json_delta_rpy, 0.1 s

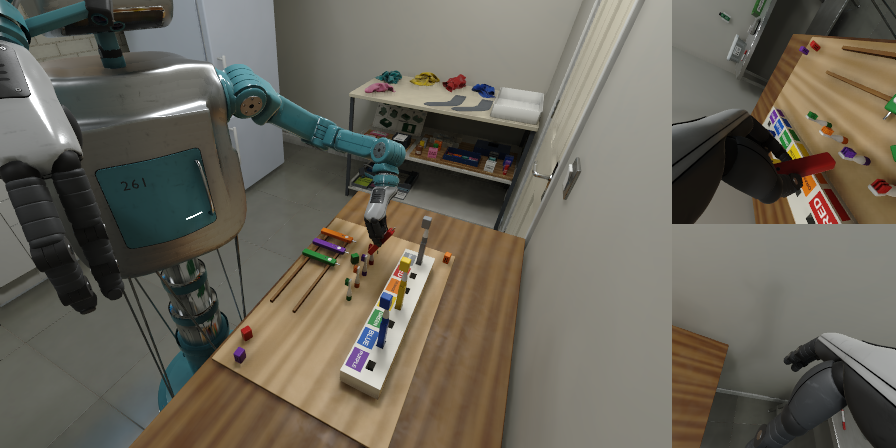R 564 -100 554, 0 0 -100, 100 0 0, 96, tips 15 -12 123, 21 106 124, 4 106 125. L 351 445 157, 27 14 -95, -46 89 0, 6, tips 15 -32 124, 16 -63 125, 7 -44 63. Base. Camera 840 -67 732, -64 47 -61, 58 82 3

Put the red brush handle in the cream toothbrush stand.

{"left": {"position": {"x": 12.0, "y": 10.3, "z": -1.5}, "rotation": {"roll": 1.8, "pitch": -3.5, "yaw": -0.1}, "grip": 0.00}}
